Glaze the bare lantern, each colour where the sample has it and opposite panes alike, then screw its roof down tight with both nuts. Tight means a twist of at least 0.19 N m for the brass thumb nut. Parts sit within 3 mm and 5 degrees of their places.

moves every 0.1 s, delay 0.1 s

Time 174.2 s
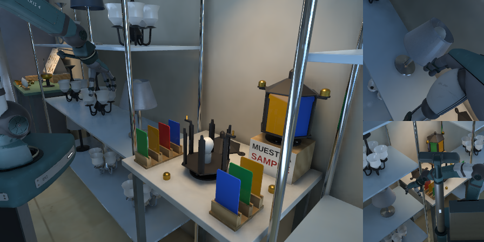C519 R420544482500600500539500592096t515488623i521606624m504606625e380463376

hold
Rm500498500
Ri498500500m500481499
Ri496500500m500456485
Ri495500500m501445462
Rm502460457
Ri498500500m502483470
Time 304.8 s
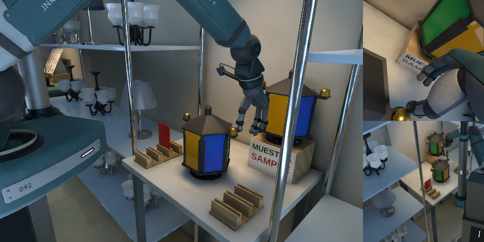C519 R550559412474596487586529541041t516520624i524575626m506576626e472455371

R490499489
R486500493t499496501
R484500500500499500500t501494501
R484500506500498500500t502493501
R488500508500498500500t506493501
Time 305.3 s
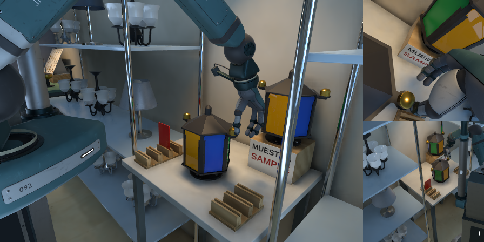C519 R544559410474596487586529542040t509521624i524575626m506576626e469451369

R494500506t509496501
Rt511500501
R500500501t507503500
Rt505505500
R497498499502500496500t500506499i500497499m500497499
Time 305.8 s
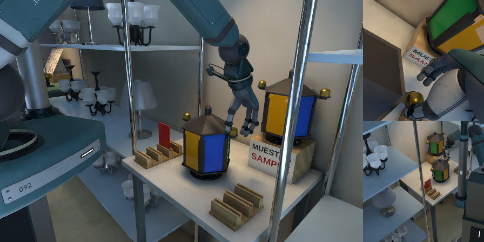C519 R542559412474596487585529543048t517512625i524575626m506576626e468450370

R493496497506500489500t499517498i499492499m500492498
R490495495507495483500t500529493i499486497m499487496
R489495495503487479500t502535489i498484496m499485495
R492496498497480479500t501524492i499491497m500492497
R496497502491475481500t497492502i501510503m501509504
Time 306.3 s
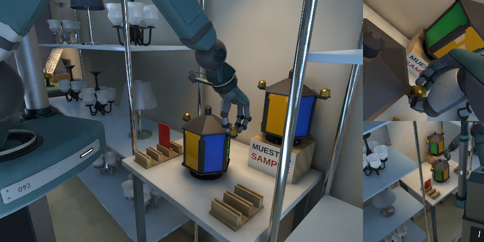C519 R538558410501600492583504555017t518531622i523563623m506562622e460444366

R497498503488475485500t496488503i501511503m501512504
R498499503489480489500t495487502i501511502m501511503
R498501502492488494500t499499501i500496500m500497501
R499501501496494497500t500504500i500494500m500495500
R499500500498497498500t501504500i500494500m500494500
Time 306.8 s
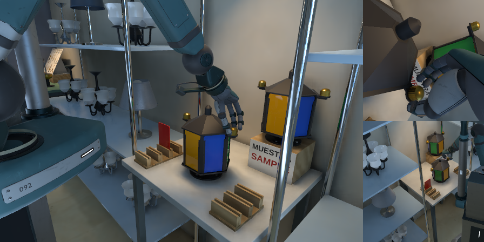C519 R538557410527594480560500580035t515521625i524570626m507571626e457442366

R499500500499497498500i500494500m500494500
Ri500494500m500494500
R500500500500501501500i500493500m500494500
R501500500504507505500i500493500m500493500
R503499499508515510500i500493500m500493500
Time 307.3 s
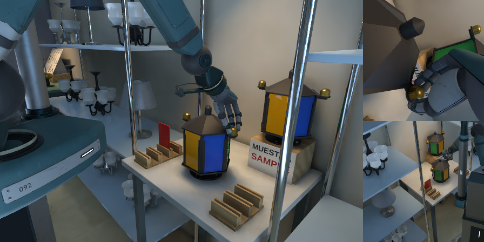C519 R538557410528594480559500581023t515524625i524561626m507562626e456442366

R503499498512522513500t500505499i499497499m500497498
R503500496514525513500t501516496i498493496m499493495
R502500495515526511500t502528491i497488494m499487493
R502499495515526510500t504533486i497484492m498482490
R501499495516526508500t505532487
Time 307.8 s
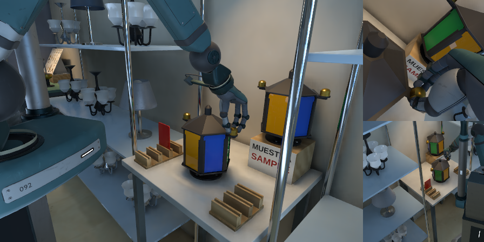C519 R538557411502600497587499550015t513529624i523557625m507561625e458443365

R501500494517526506500t506532487i497483493m499480491
R501499494518526505500
R500500494519525504500
R499500495516519502500
R499500496508510501500t509532487m499480490
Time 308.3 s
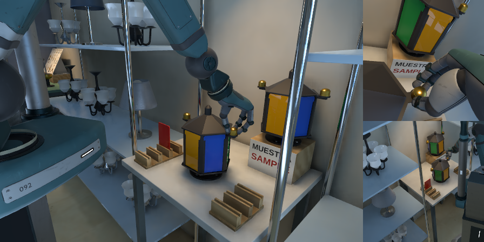C519 R538557410499595530600499507014t511530623i525556625m506561626e458442364

hold
hold
Rt510532487i494483492
R499499499501501500500t505517495i496491496m497489496
Rt499500500i500499500m500499500
